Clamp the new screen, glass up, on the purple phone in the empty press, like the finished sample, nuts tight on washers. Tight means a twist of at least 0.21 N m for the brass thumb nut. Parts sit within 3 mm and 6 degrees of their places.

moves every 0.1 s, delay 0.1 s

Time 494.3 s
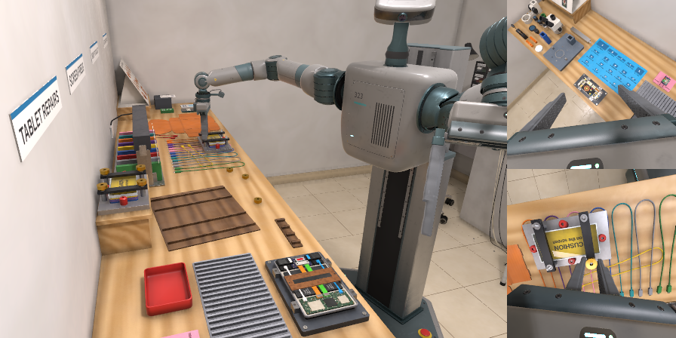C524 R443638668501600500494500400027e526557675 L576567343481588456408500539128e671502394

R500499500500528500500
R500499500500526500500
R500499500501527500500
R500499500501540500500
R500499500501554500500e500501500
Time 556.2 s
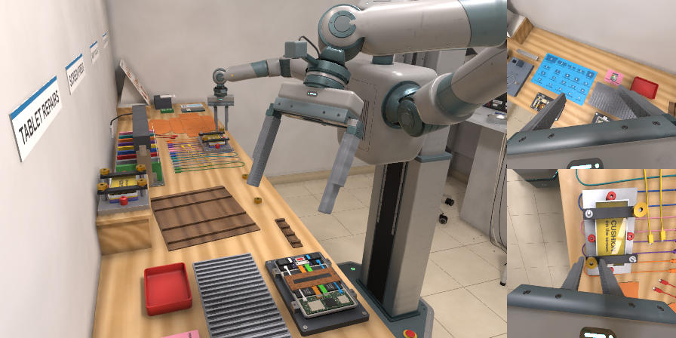C524 R459638702500600500402500479036e543558701 L516567375469588464424500565128e622502395

R501499499500425500500
R501499500500426500500
R501498500500426500500
R501498500500426500500
R501499500500425500500
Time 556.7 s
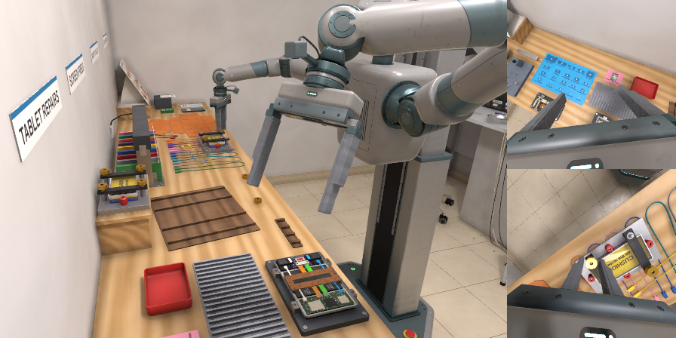C524 R459638702500600500457500410036e543558701 L516567375469588464424500565128e622502395

R501499499500425500500
R501499500500425500500
R501498500500425500500
R501498500500426500500
R501499499500426500500
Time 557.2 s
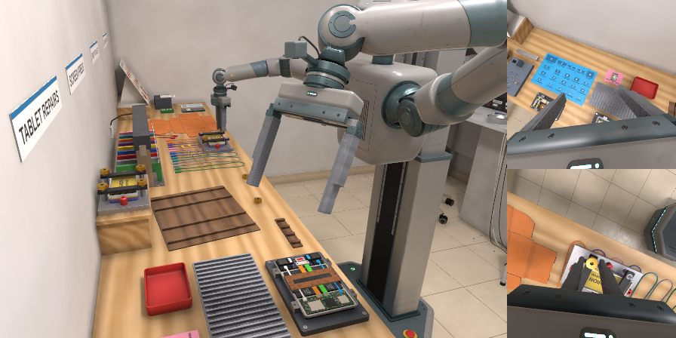C524 R459638702500600500562500422036e543557701 L516567375469588464424500565128e622502395

R501499499500425500500
R501499499500425500500
R501499500500425500500e500504500 Le497500500
R501499500500426500500
R501499500500425500500
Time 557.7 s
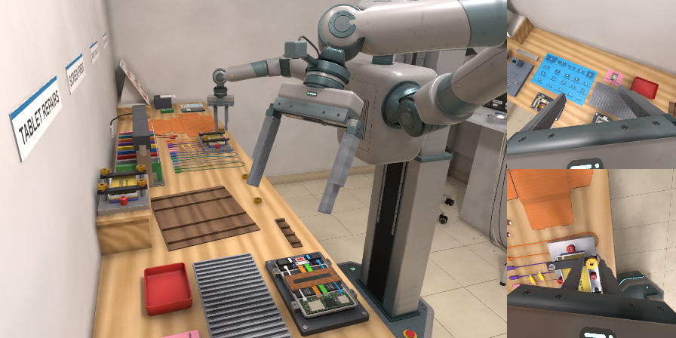C524 R459638702500600500599500510036e543557701 L516567375469588464424500565128e622502395

R501499500500423500500
R501499500500426500500
R501498499500435500500
R501498499500447500484
R501499499500464500500
